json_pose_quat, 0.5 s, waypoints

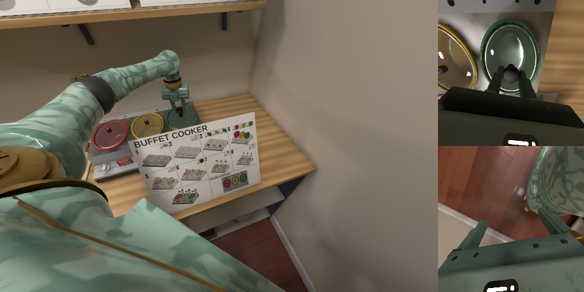R 83 -324 557, -25 0 -97, -1 100 0, 110. L 530 496 1009, 0 0 -100, 58 -81 0, 32. Base. Head 30 50. Camera 104 38 1461, 56 32 -77, 50 -87 0
{"right": {"position": [0.083, -0.324, 0.557], "rotation": [0.128, 0.005, -0.992, 0.000], "gripper": 0.110}, "left": {"position": [0.530, 0.496, 1.009], "rotation": [0.000, 0.952, 0.305, 0.002], "gripper": 0.032}, "base": [0.000, 0.000, 0.000], "head": [0.525, 0.873]}

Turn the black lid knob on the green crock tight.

{"right": {"position": [0.084, -0.324, 0.558], "rotation": [0.130, 0.005, -0.992, 0.000]}, "left": {"position": [0.530, 0.496, 1.003], "rotation": [0.001, 0.970, -0.244, 0.002], "gripper": 0.000}, "base": [0.000, 0.000, -0.001]}
